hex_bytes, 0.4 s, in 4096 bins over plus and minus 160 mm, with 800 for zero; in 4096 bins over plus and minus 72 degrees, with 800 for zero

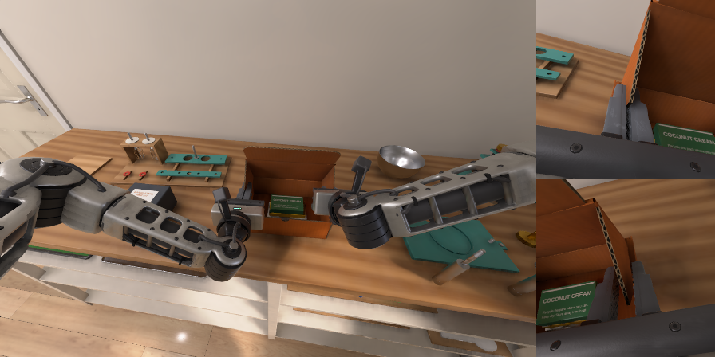R 158 357 344, 7 54 84, 100 0 -8, 16. L -56 361 363, 9 14 99, 100 0 -9, 2. Base. Head 0 42. Camera 484, 0 67 74, 100 0 0

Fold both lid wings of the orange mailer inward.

8218246448217EF7DFDAB807807800800800800FEE800800800800800
